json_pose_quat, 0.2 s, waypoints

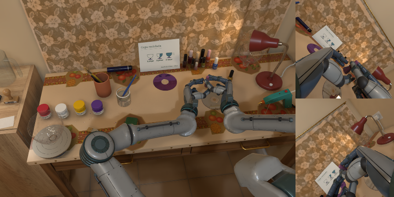R 614 -34 939, 73 67 -11, 68 -74 4, 9, tips 15 35 122, 23 57 122, 6 60 122, -8 29 64, -17 31 57. L 615 -23 907, 53 -85 -2, -85 -53 3, 34, tips 15 -23 122, 24 -72 123, 7 -72 123, -8 -31 78, -18 -32 70. Camera -84 227 1654, 65 -1 -76, -4 -100 -2
{"right": {"position": [0.614, -0.034, 0.939], "rotation": [0.229, -0.690, -0.283, -0.625], "gripper": 0.009, "thumb": [0.015, 0.035, 0.122], "index": [0.023, 0.057, 0.122], "middle": [0.006, 0.060, 0.122], "ring": [-0.008, 0.029, 0.064], "little": [-0.017, 0.031, 0.057]}, "left": {"position": [0.615, -0.023, 0.907], "rotation": [0.349, 0.628, -0.338, 0.608], "gripper": 0.034, "thumb": [0.015, -0.023, 0.122], "index": [0.024, -0.072, 0.123], "middle": [0.007, -0.072, 0.123], "ring": [-0.008, -0.031, 0.078], "little": [-0.018, -0.032, 0.070]}}

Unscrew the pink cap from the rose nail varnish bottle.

{"right": {"gripper": 0.000, "thumb": [0.017, 0.051, 0.115], "index": [0.023, 0.051, 0.120], "middle": [0.006, 0.052, 0.119], "ring": [-0.008, 0.029, 0.063], "little": [-0.016, 0.031, 0.058]}, "left": {"position": [0.615, -0.023, 0.905], "ring": [-0.008, -0.031, 0.077], "little": [-0.018, -0.032, 0.071]}}
